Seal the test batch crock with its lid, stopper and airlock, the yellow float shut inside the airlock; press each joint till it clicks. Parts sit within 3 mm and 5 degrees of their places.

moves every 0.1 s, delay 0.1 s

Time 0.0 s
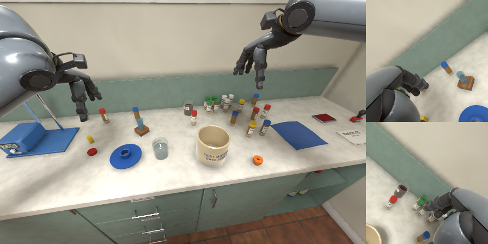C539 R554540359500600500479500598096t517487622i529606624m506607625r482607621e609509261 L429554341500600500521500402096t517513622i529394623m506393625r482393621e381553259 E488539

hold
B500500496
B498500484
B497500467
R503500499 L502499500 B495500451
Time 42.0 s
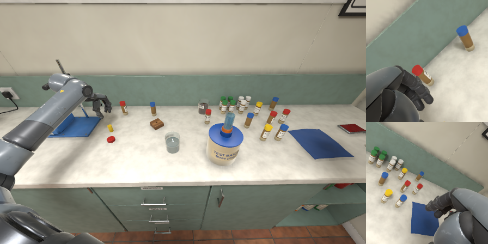C539 R617540309500600500536500593096t517487622i529606623m506607625r482607621e610509197 L398603396500600500490500401036t517479623i526427625m506427624r487460567e389576285 E521539

L491522503500498501500
L497514501
L500506500
L501502499
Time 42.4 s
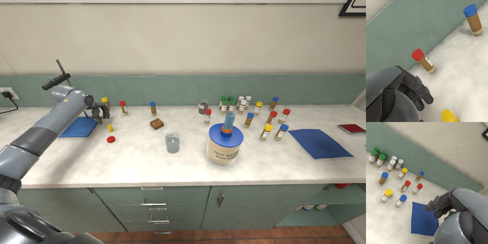C539 R617540309500600500536500593096t517487622i529606623m506607625r482607621e610509197 L395611397500600500492500400036t517479623i526427625m506427624r487460567e390578285 E521539

hold
L500500500
hold
L502503501
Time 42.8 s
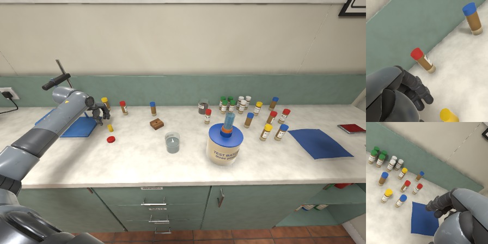C539 R617540309500600500536500593096t517487622i529606623m506607625r482607621e610509197 L395611397500600500492500400036t517479623i526427625m506427624r487460567e390578284 E521539

L504506502
L506511504
L507516506
L506519505
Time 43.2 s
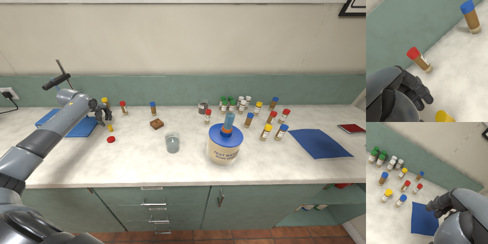C539 R617540309500600500536500593096t517487622i529606623m506607625r482607621e610509197 L397615398500600500492500400036t517479623i526427625m506427624r487460567e391579285 E521539

L503519502t500498500i500502500m500502500
L501515500t500496500i500505500m500504500
L500509500
L500504500t500497500i500505500m500504500
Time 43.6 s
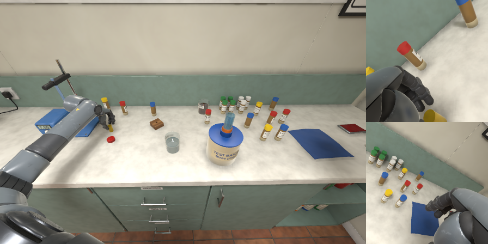C539 R617540309500600500536500593096t517487622i529606623m506607625r482607621e610509197 L398622399500600500492500400030t517476623i526430625m506429624r487460567e393582286 E521539

Lt500497500i500505500m500504500
Li500505500m500504500
Lt500497500i500505500m500504500
Lt500497500i500505500m500504500
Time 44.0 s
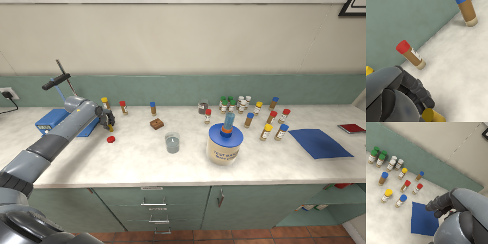C539 R617540309500600500536500593096t517487622i529606623m506607625r482607621e610509197 L398623399500600500492500400021t517473623i525437625m506435624r487460567e393583286 E521539

Lt500497500i500505500m500504500
Lt500502501i500500499m500504501
Lt500502500i500499499m500504500
Li500499500m500505500
